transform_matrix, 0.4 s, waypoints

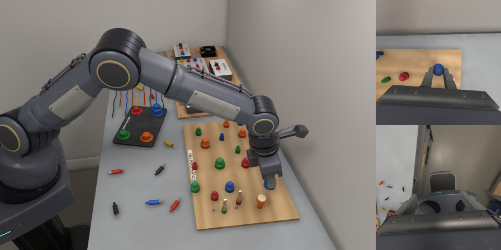R 304 54 324, 0 0 -100, 0 -100 0, 110. L 373 725 77, 11 22 -97, 91 -42 0, 25. Base. Camera 711 337 671, -70 32 -64, 44 90 -3
right matrix: 1.000 0.000 -0.003 0.304 0.000 -1.000 -0.002 0.054 -0.003 0.002 -1.000 0.324; gripper: 0.110
left matrix: 0.410 0.906 0.105 0.373 0.879 -0.423 0.221 0.725 0.245 0.002 -0.970 0.077; gripper: 0.025
base: 0.000 0.000 0.000

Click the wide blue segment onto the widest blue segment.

right matrix: 1.000 0.000 -0.001 0.304 0.000 -1.000 -0.001 0.054 -0.001 0.001 -1.000 0.324
left matrix: 0.410 0.906 0.102 0.221 0.880 -0.423 0.217 0.682 0.240 0.000 -0.971 0.092; gripper: 0.000
